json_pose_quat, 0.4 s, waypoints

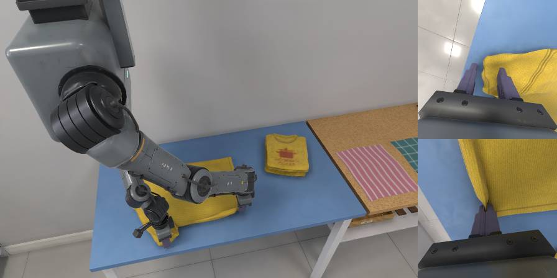R 421 -34 825, 0 -1 -100, 0 100 -1, 4. L 91 -107 826, 0 0 -100, -21 98 0, 42. Base. Camera 189 -716 1895, 12 72 -68, 98 -19 -4
{"right": {"position": [0.421, -0.034, 0.825], "rotation": [0.002, 0.001, -1.000, 0.003], "gripper": 0.004}, "left": {"position": [0.091, -0.107, 0.826], "rotation": [0.001, 0.105, -0.994, 0.001], "gripper": 0.042}, "base": [0.000, 0.000, 0.000]}

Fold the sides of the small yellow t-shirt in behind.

{"right": {"gripper": 0.000}, "left": {"position": [0.092, -0.107, 0.822], "rotation": [0.002, 0.104, -0.995, 0.001]}}
